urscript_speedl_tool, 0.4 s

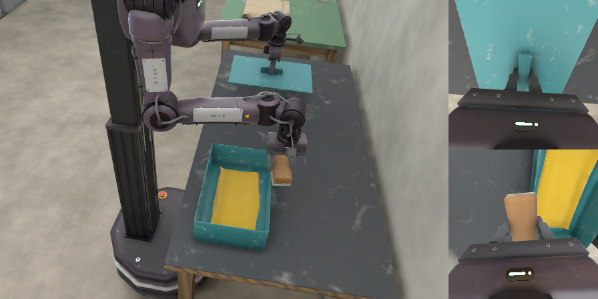R 230 822 805, 0 100 0, -100 0 -2, 54. L 251 813 1349, 0 100 0, -13 0 -99, 20. Base. Camera 964, 5 69 73, 100 -7 0

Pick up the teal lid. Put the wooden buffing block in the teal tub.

speedl(in_tool([0.111, 0.200, 0.000, -0.01, 0.01, 0.22]), a=5) # right
rq_move(152) # right
speedl(in_tool([-0.015, 0.025, -0.023, 0.00, 0.00, 0.00]), a=5) # left
rq_move(255) # left
set_base([0.000, 0.000, 0.000])
